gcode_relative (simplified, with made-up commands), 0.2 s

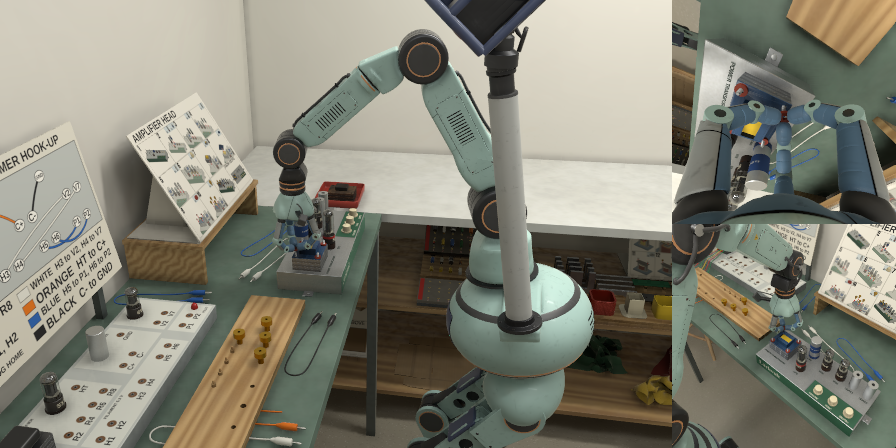R 418 100 962, 0 0 -100, 100 7 0, 9, tips 0 -12 132, 12 6 132, -10 6 133. Base. Camera -87 1375 1668, 27 -86 -42, -96 -29 -1

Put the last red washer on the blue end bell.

G91 G1 X-0.1 Y0.2 Z-2.8 A0.0 B0.0 C0.0 S0.0
